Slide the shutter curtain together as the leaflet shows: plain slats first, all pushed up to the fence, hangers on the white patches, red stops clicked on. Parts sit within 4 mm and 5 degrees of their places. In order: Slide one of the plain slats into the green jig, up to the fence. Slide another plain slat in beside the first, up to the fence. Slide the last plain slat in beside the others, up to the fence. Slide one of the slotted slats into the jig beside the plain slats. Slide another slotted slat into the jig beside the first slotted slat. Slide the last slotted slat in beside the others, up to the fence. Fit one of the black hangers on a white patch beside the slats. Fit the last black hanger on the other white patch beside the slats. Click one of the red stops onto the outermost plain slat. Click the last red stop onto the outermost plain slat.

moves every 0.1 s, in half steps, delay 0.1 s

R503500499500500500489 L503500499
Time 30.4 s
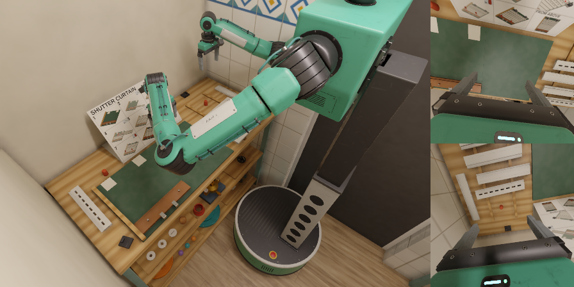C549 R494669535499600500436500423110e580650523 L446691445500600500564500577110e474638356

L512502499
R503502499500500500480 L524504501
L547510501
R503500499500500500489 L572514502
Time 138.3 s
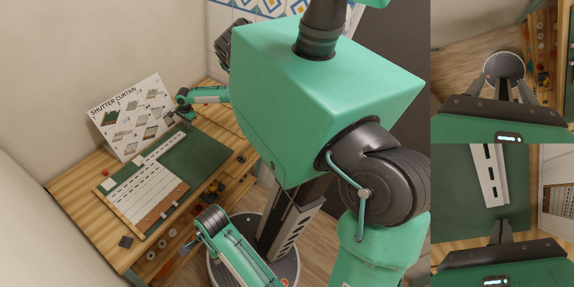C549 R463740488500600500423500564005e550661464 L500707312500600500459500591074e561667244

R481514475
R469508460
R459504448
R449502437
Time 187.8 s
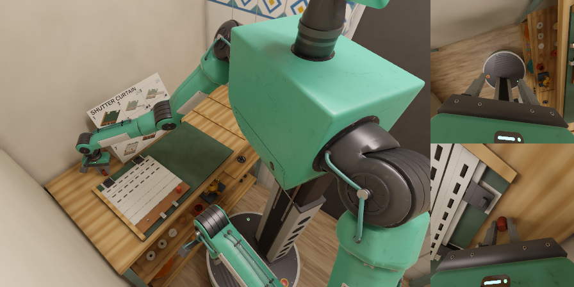C549 R368743413500600500400500491023e456659423 L499707312500600500459500591074e561667244

R503490499
R503476499
R503458499
R510446494
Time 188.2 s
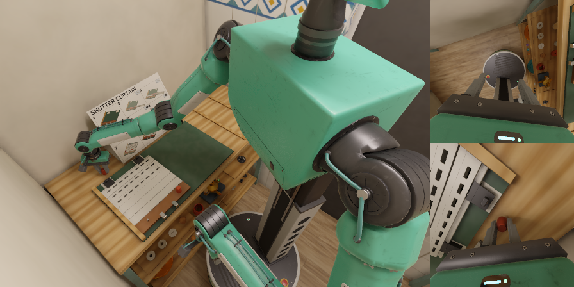C549 R368739413500600500400500490023e457660424 L499707312500600500459500591074e561667244

R524440483498502499500e526516524
R543444468
R562456451
R579470434
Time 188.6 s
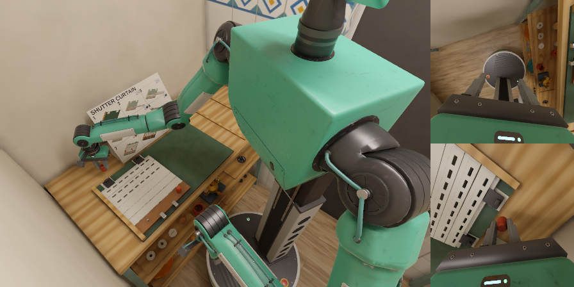C549 R374726408499600500400499491023e463664429 L499707312500600500459500591074e561667244

R589480428501500498500
R596488423
R593494425
R596500423
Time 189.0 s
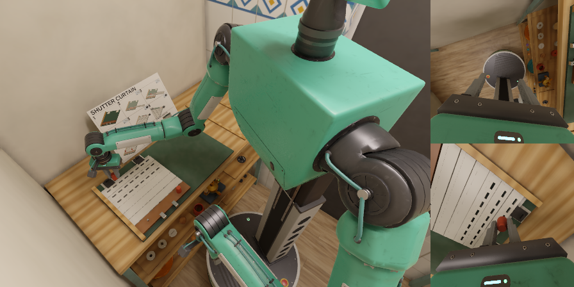C549 R393722392500600500400500491023e478672427 L500707312500600500459500591074e561667244

R596504423e563526480
R594510424e559522480
R593514425e560520474
R589520428e559516471
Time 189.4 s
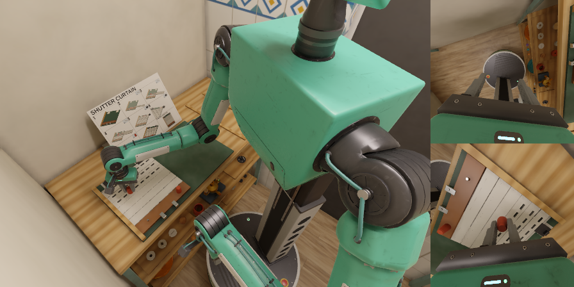C549 R414723375500600500400500491023e492678423 L500707312500600500459500591074e561667244

R580524433e552512472
R561526445
R540526460
R522520478
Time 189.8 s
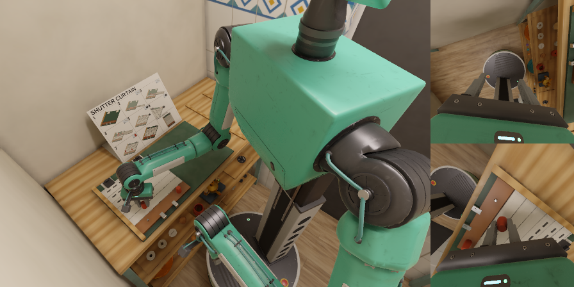C549 R429728362500600500400500491023e503681417 L500707312500600500459500591074e561667244

R511516492
R503510499
hold
hold
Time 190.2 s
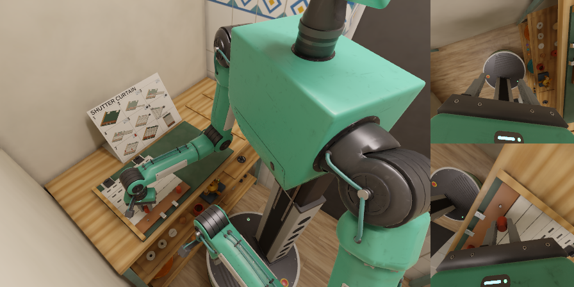C549 R431731359500600500400500491023e505681415 L499707312500600500459500591074e561667244

hold
hold
hold
R501500503
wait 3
R504504487
R505508471
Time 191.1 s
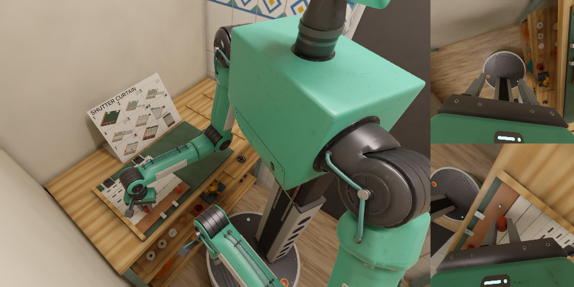C549 R431731359500600500400500491023e505681415 L500707312500600500459500591074e561667244

R503510466
R504510469
R503510481499498502500
R503510495
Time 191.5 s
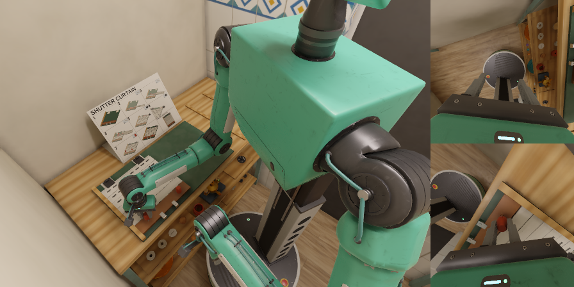C549 R432733352500600500400500491023e505681410 L499707312500600500459500591074e561667244

R502512501
R502512501
R502512501
R502510501
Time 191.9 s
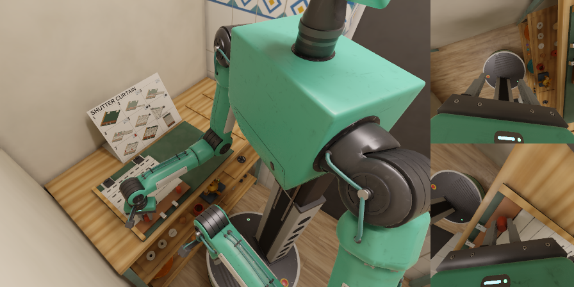C549 R432735352500600500400500490023e505681410 L499707312500600500459500591074e561667244

R502506501
hold
hold
hold
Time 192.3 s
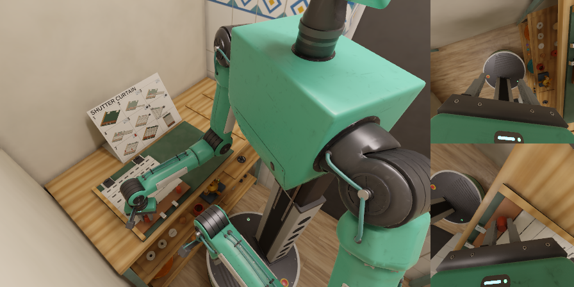C549 R432736352500600500400500490023e505681409 L500707312500600500459500591074e561667244

R501508503
R501514503
R501516503
R501518503
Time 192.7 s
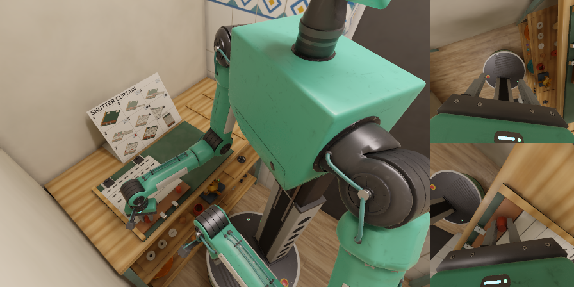C549 R432738352500600500400500490023e505681409 L500707312500600500459500591074e561667244

R501522503
R501524503
hold
hold
R503514504e498502508
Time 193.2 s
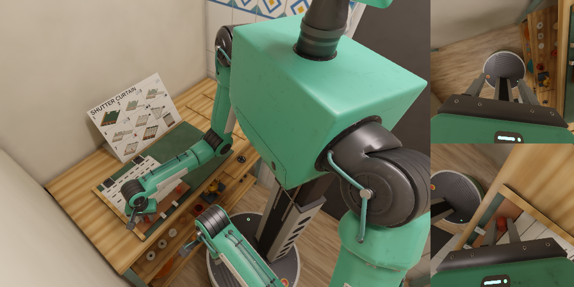C549 R432738352500600500400500490023e505681409 L500707312500600500459500591074e561667244

R504504502
R504502502
R504498502
hold
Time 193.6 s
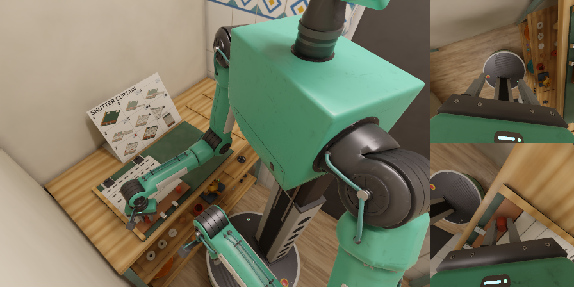C549 R432738352500600500400500490023e505681410 L499707312500600500459500591074e561667244

hold
R502500501
hold
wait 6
R502500501500500500521
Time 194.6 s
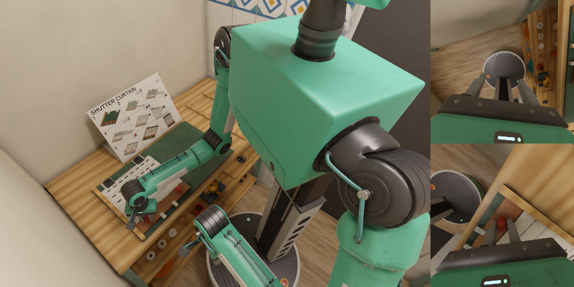C549 R432738352500600500400500490023e505681410 L500707312500600500459500591074e561667244

hold
R502502501
hold
R502500501
R502494501
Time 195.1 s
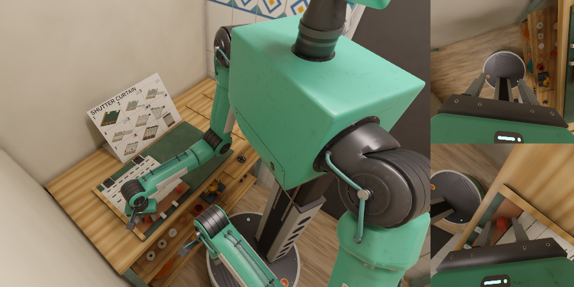C549 R432738352500600500400500490044e505681410 L500707312500600500459500591074e561667244

R504486502
R503476504
R501466503500502500500
R502454501
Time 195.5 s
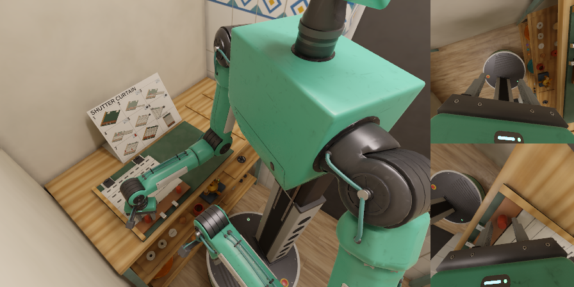C549 R432734352500600500400500490044e505681410 L499707312500600500459500591074e561667244

R502446501
R501446503
R501452503503500499500
R501464503e487498500
